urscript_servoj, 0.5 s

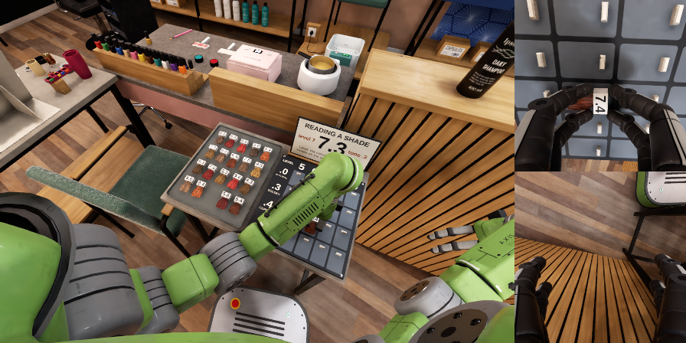R joints 48 -18 83 48 119 150 -19, 357 -504 75, 0 0 -100, 0 100 0, 126, tips 18 -74 147, 18 74 147, -18 74 147, -18 -74 147. L joints -45 -2 54 61 118 151 -31, 393 -116 28, -2 0 -100, 97 -24 -2, 19, tips 18 18 147, 18 -17 147, -18 -17 147, -18 17 147. Torso joints 650. Base. Head 10 56. Camera 102 10 685, 54 10 -83, 18 -98 0
servoj([0.8377, -0.3071, 1.4516, 0.8345, 2.0686, 2.6119, -0.3398]) # right
rq_move(0) # right
set_thumb([0.018, -0.074, 0.147]) # right
set_index([0.018, 0.074, 0.147]) # right
set_middle([-0.018, 0.074, 0.147]) # right
set_ring([-0.018, -0.074, 0.147]) # right
servoj([-0.7817, -0.0318, 0.9423, 1.0620, 2.0656, 2.6281, -0.5450]) # left
rq_move(217) # left
set_thumb([0.018, 0.018, 0.147]) # left
set_index([0.018, -0.017, 0.147]) # left
set_middle([-0.018, -0.017, 0.147]) # left
set_ring([-0.018, 0.017, 0.147]) # left
set_torso([0.650])
set_base([0.000, 0.000, 0.0000])
set_head([0.1811, 0.9824])

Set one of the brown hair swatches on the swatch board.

servoj([0.8378, -0.3080, 1.4523, 0.8349, 2.0685, 2.6121, -0.3401]) # right
servoj([-0.7774, -0.0505, 1.0118, 1.0312, 2.0234, 2.6777, -0.5911]) # left
rq_move(210) # left
set_thumb([0.018, 0.019, 0.147]) # left
set_index([0.018, -0.019, 0.147]) # left
set_middle([-0.018, -0.020, 0.147]) # left
set_ring([-0.018, 0.020, 0.147]) # left
